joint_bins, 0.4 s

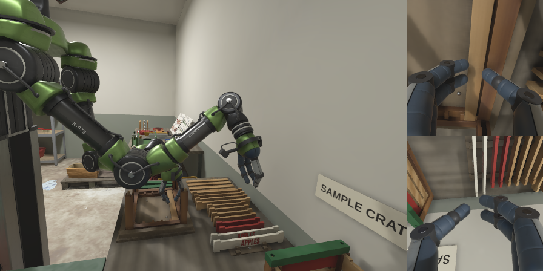R joints 5 40 91 -37 -106 -109, 700 -331 250, 29 4 -96, -3 100 4, 12, tips 0 -15 145, 12 14 146, -12 14 146. L joints -38 8 105 -25 -80 -145, 487 -36 48, 2 0 -100, 100 0 2, 18, tips 0 18 146, 12 -17 146, -12 -17 146. Torso joints 619. Base. Camera 393 -850 490, 26 95 -18, 97 -25 6

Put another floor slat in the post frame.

128 128 128 128 128 128 26 128 128 128 128 128 128 128 128 128 125 146 130 102 90 149 37 128 128 128 128 128 128 128 128 128 128 128 128 128
